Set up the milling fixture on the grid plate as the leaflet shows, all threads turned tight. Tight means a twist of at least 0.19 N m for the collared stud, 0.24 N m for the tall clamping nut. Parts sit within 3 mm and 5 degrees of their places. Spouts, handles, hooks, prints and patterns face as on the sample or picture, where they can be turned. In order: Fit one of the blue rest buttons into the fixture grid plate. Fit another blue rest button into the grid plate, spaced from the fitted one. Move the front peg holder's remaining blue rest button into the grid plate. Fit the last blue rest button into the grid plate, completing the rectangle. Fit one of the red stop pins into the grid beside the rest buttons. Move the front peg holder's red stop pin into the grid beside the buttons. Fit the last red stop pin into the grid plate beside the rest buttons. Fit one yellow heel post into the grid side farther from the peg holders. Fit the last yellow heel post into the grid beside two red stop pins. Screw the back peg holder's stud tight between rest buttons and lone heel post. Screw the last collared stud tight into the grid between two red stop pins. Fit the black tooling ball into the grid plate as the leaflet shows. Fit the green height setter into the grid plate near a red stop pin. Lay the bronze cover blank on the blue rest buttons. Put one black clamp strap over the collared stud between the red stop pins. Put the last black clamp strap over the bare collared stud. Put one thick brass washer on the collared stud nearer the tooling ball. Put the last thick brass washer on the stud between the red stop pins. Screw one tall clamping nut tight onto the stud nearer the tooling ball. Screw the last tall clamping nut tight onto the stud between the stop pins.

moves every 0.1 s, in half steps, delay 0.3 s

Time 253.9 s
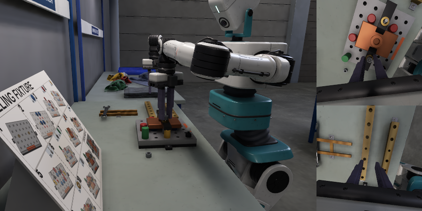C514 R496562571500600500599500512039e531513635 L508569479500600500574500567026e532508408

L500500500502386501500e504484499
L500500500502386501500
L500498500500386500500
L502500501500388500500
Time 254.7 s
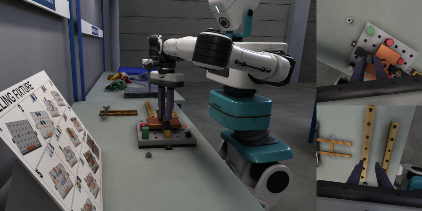C514 R496562571500600500599500512039e531513635 L508569479500600500422500562026e533502408

L500500500500386500500
L500500500500388500500e506478502
L500500500499388502500
L500500500499386502500
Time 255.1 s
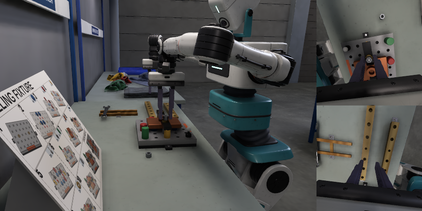C514 R496562571500600500599500512039e531513635 L508569479500600500402500480026e533499408

L500500500502386501500
L500500500502386501500
L500500500500386500500e506476506
L500500500498388499500
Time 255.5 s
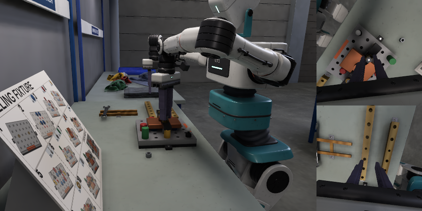C514 R496562571500600500599500512039e531513635 L508569479500600500452500412026e534495409

L500498500500388500500
L500500500500386500500
L500500500500394500474
L500500500500434500500
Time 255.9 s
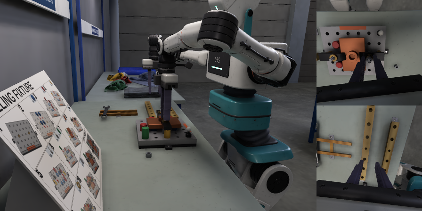C514 R496562571500600500599500512039e531513635 L508569479500600500536500407026e536490410

hold
L500500500
hold
hold
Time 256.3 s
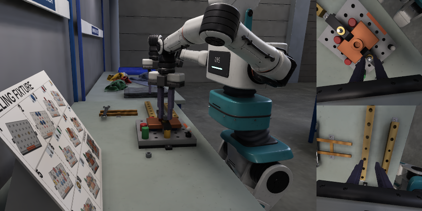C514 R496562571500600500599500512039e531513635 L508569479500600500589500454026e537487411

hold
hold
L500500500500548500500e498502499
L500500500500596500500
L500500500500612500500
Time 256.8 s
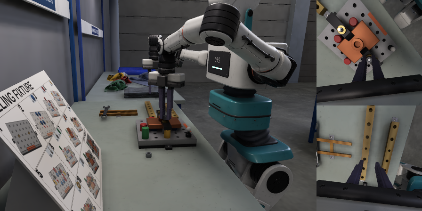C514 R496562571500600500599500512039e531513635 L508569479500600500589500455016e537487411

L500500500500614500500
L500500500500614500500
L500500500500612500500
L500500500500612500500e497514497
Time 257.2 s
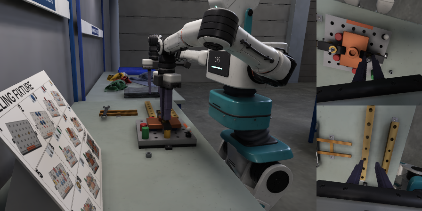C514 R496562571500600500599500512039e532513635 L508569479500600500540500408016e536490410

L500500500500614500500
L500500500500614500500
L500500500500614500500
L498500499500614500500
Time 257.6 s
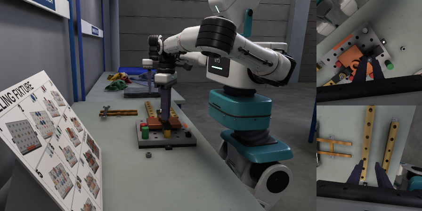C514 R496562571500600500599500512039e532513635 L508569479500600500456500410016e535494409

L499500497500614500500e499510497
L499500497500612500500
L498500499500612500500
L498500499500614500500
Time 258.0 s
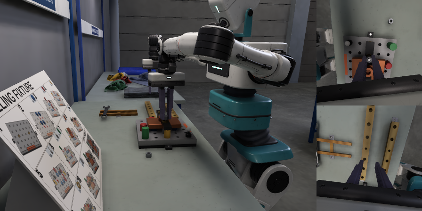C514 R496562571500600500599500512039e532513635 L508569479500600500403500477016e534499408

L498500499500614500500
L498500499500614500500
L498500499500614500500e498510499
L498500499500614500500
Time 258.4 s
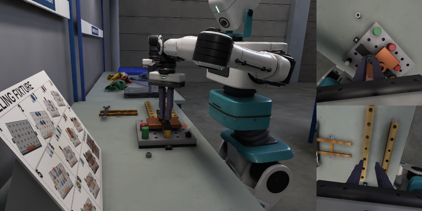C514 R496562571500600500599500512039e532513635 L508569479500600500420500560016e533502408

L498500499500614500500
L498500499500612500500
L498500499500612500500e497508503
L497500501500614500500
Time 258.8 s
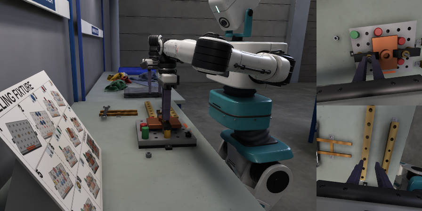C514 R496562571500600500599500512039e531513635 L508569479500600500494500600016e532505408

L497500501500606500510
L497500501500566500500
hold
hold
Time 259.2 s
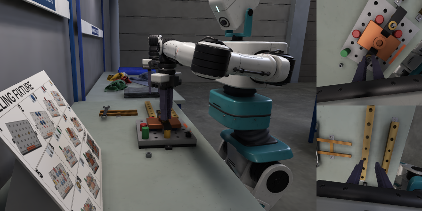C514 R496562571500600500599500512039e532513635 L508569479500600500572500569016e532508408

hold
L500500500500500500500
L500500500500492500500
L500500500500452500500e503488499
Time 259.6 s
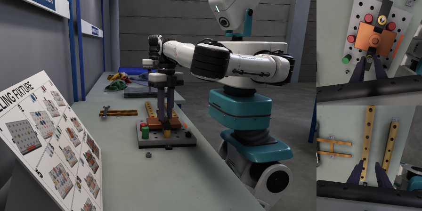C514 R496562571500600500599500512039e532513635 L508569479500600500584500554026e532509408

L500500500500408500500
L500498500500390500500
L502500501500388500500
L500500500500386500500
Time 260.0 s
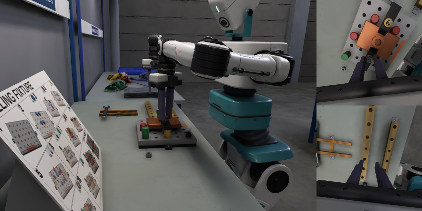C514 R496563571500600500599500512039e532513635 L507569479500600500567500574026e532508408

L500500500500386500500e505482498
L500500500500386500500
L500500500500386500500
L500500500500386500500
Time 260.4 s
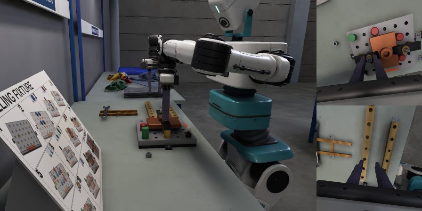C514 R496562571500600500599500512039e532513635 L508569479500600500487500599026e532506408

L500500500500388500500
L500500500500388500500e504482499
L500500500500386500500
L500500500500386500500
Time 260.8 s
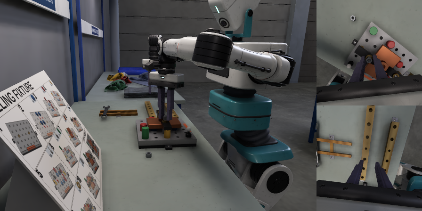C514 R496562571500600500599500512039e531513635 L508569479500600500416500554026e533503408

L500500500500386500500
L500500500499386502500
L500500500499386502500e506478502
L502500501500388500500
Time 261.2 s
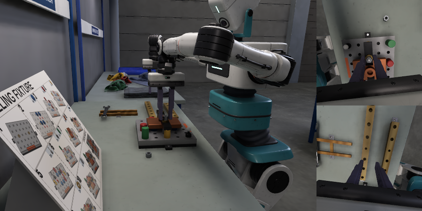C514 R496562571500600500599500512039e531513635 L508569479501600500405501470026e533499408

L500498500500388500500
L500500500500386500500
L500500500500386500500e508476503
L500500500499386502500
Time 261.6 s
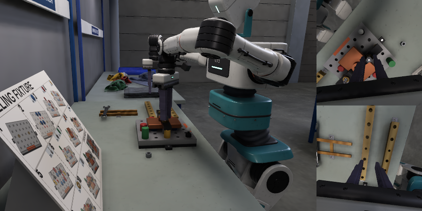C514 R496562571500600500599500512039e531513635 L508569479500600500461500408026e534495409

L500500500499386502500
L500500500500388500500
L500500500500396500474
L500500500500434500500
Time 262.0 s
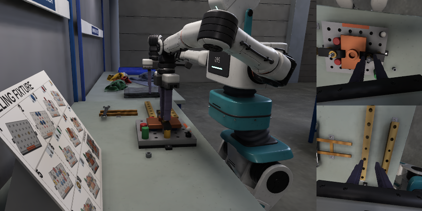C514 R496562571500600500599500512039e531513635 L508569479500600500546500411026e536491410

hold
hold
L498500499500500500500
hold
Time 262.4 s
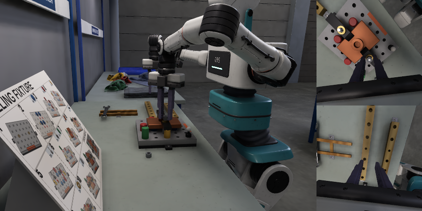C514 R496562571500600500599500512039e531513635 L508569479500600500589500454025e537487411

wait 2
L498500499500548500500
L498500499500598500500e495514496
L500500500500612500500
L500500500500614500500
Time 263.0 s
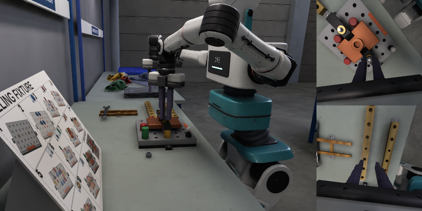C514 R496562571500600500599500512039e531513635 L508569479500600500589500455016e537487411

L500500500500614500500
L500500500500614500500
L498500499500614500500
L498500499500612500500e496514499
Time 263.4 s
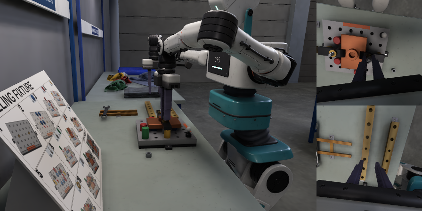C514 R496562571500600500599500512039e532513635 L508569479500600500529500404016e535492410

L498500499500612500500
L498500499500614500500
L498500499500614500500
L498500499500614500500e499510497
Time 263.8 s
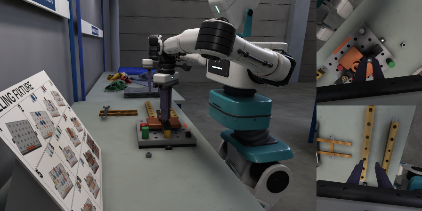C514 R496562571500600500599500512039e532513635 L508569479500600500446500416016e534496409

L498500499500614500500
L498500499500614500500
L498500499500614500500
L498500499500614500500
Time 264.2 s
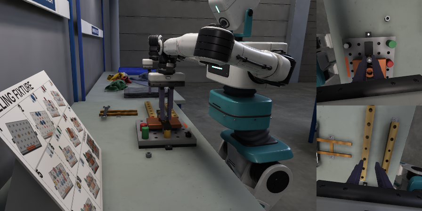C514 R496562571500600500599500512039e532513635 L508569479500600500400500499016e533500408

L498500499500614500500e497508501
L498500499500614500500
L498500499500614500500
L498500499500612500500
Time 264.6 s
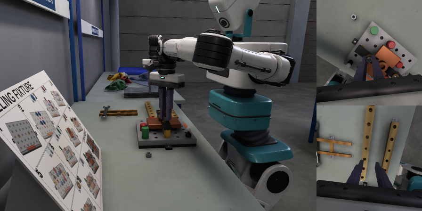C514 R496562571500600500599500512039e531513635 L508569479500600500427500569016e533504408

L498500499500612500500
L498500499500614500500e497508503
L498500499500616500500
L498500499500608500510
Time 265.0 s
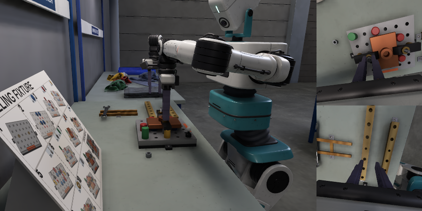C514 R496562571500600500599500512039e531513635 L508569479500600500505500600016e532506408

L498500499500566500500
L498500499500524500500
hold
L499500502500494500500
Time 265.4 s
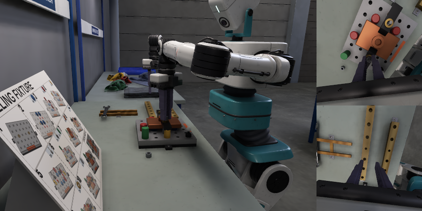C514 R496562571500600500599500512039e532513635 L508569479500600500578500562016e532509408

L501500503500456500500
L500500500499418502500e503486499
L500500500499402502500
L500500500500398500500
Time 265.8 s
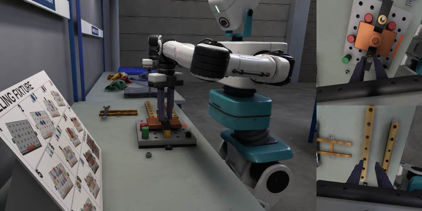C514 R496562571500600500599500512039e532513635 L508569479500600500583500555026e532509408

L502500501501398498500
L500500500502398501500e504484499
L500500500500398500500
L500500500500398500500
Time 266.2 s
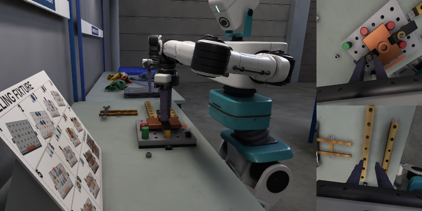C514 R496562571500600500599500512039e532513635 L508569479500600500528501596026e532507408

L500500500500398500500
L500500500500398500500
L500500500500398500500
L500500500500398500500e504482499
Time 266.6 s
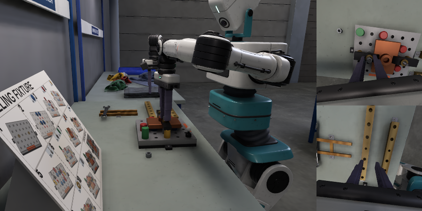C514 R496562571500600500599500512039e532513635 L508569479500600500452500588026e532504408

L500500500500398500500
L500500500499398502500
L500500500499398502500
L502500501500406500474
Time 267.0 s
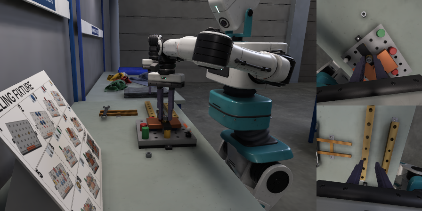C514 R496562571500600500599500512039e531513635 L508569479500600500404501528026e533501408

L500500500502442501500
L498500499502480501500
L500500500
hold
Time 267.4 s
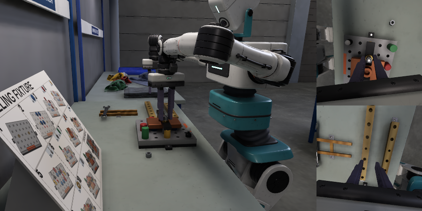C514 R496562571500600500599500512039e531513635 L508569479500600499411500454026e533499409

hold
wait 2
L498500499500544500500
L498500499500588500500e497506501
L498500499500604500500
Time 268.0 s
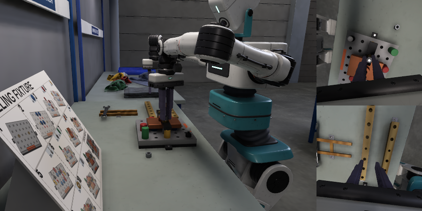C514 R496562571500600500599500512039e531513635 L508569479500600500416500446016e534499408

L498500499500598500500
L498500499500564500500
hold
hold
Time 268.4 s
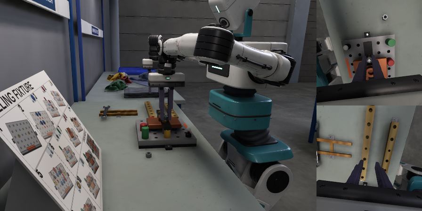C514 R496562571500600500599500512039e532513635 L508569479500600500400500494016e533500408

hold
L498500499499550502500
L498500499499592502500
L498500499500606500500
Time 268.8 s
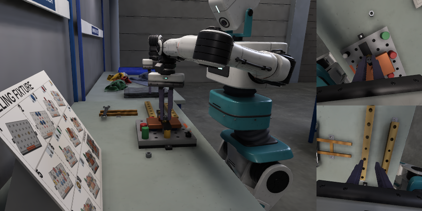C514 R496562571500600500599500512039e532513635 L508569479501600500402501519016e533501408

L498500499500602500500e497510501
L499500502500566500500
L499500502500526500500
hold
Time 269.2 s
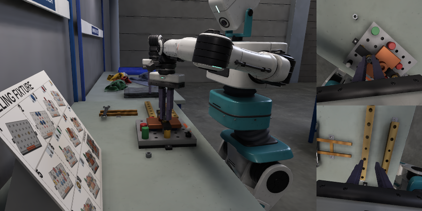C514 R496562571500600500599500512039e532513635 L508569479500600500424500565018e533504408

L500500500
L500500500500502500510
hold
hold
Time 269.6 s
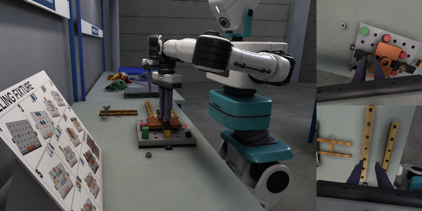C514 R496562571500600500599500512039e532513635 L508569479500600500446500584019e532504408

hold
hold
hold
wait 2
L500482500
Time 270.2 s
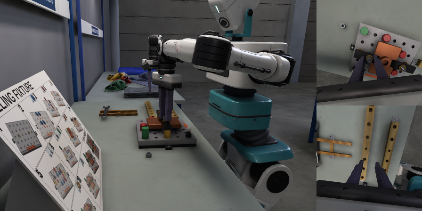C514 R496562571500600500599500512039e532513635 L508569479500600500446500584029e532504408

L499464497500494500500
L496456488500474500500
L489460475500452500507
L484472465500436500500e522476480
L483484463500430500500
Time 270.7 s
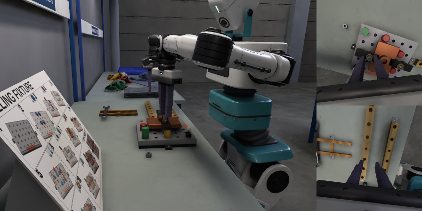C514 R496562571500600500599500512039e532513635 L507564478500600500443500582029e533502408

L483494463500428500500
L485500463500426500500
L486504461500426500500
L484508461500426500500
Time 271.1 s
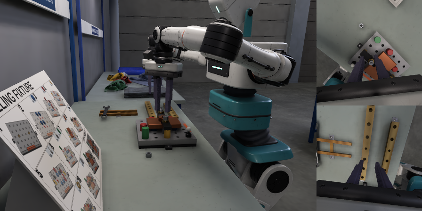C514 R496562571500600500599500512039e532513635 L504559471500600500411500545036e537498404

L483510463500426500500
L483514463500428500500e515496486
L483518463499428502500
L484520461499426502500
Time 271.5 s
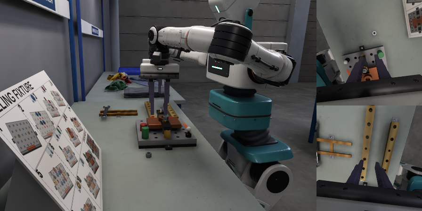C514 R496562571500600500599500512039e532513635 L501560462500600500401500489036e541498400

L484526461498426499500
L483530463500428500500
L485540463500428500500
L485546463500428500500
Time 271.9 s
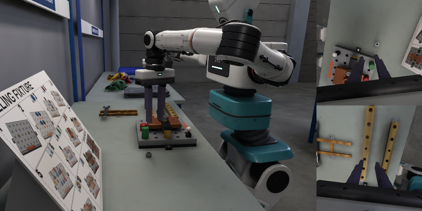C514 R496562571500600500599500512039e532513635 L497564453500600500422500437036e545498396

L487554470500442500500
L491556478499458502500e504514493
L496546486499476502500
L498528495500490500500
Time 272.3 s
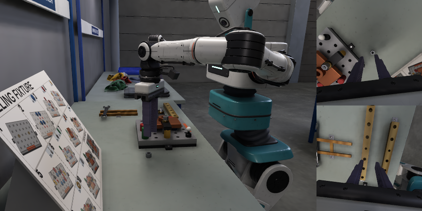C514 R496562571500600500599500512039e532513635 L494573445501600500466501406036e547502393

L500514500
hold
L500500500
hold
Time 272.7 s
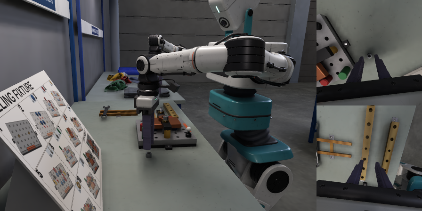C514 R496562571500600500599500512039e532513635 L493582443501600501482501402036e547505392

L500502500
L500512500
L501524498
L500530500
L500530500
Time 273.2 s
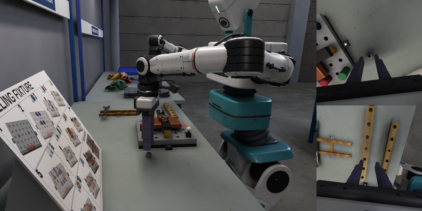C514 R496562571500600500599500512039e532513635 L493583443500600500482500402036e547506392

L500524500
L500516500
hold
hold
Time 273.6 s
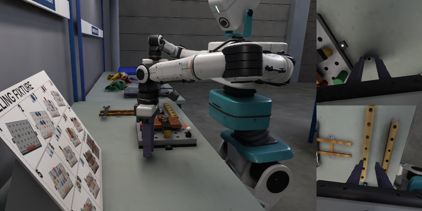C514 R496562571500600500599500512039e531513635 L493589443501600500482500402036e546508392

L500500500
hold
L500500500500500500464
hold
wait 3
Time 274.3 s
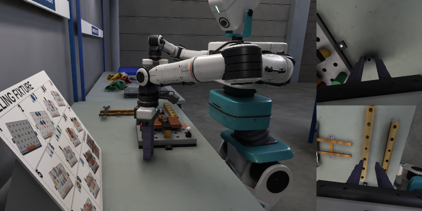C514 R496562571500600500599500512039e532513635 L493591443500600500482500402036e546509392

hold
L500498500
L500480500
L500460500
L501438509500494500500
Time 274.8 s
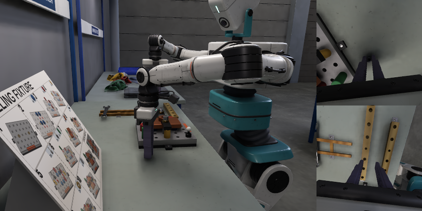C514 R496562571500600500599500512039e532513635 L493591443500600500482500402016e546509392

L503422522500484500500
L508420549498464499500
L514428577498444499500e472452539
L516442594500432500500e466450550
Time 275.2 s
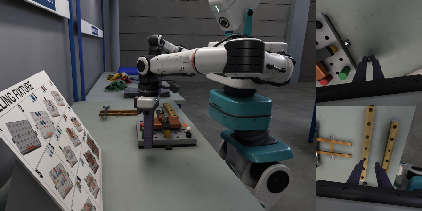C514 R496562571500600500599500512039e532513635 L493580444500600501485501401016e547506392

L516456601500426500500e463456557
L518468603500424500500e463462564
L518476603503424499500e466464569
L518482603502424501500
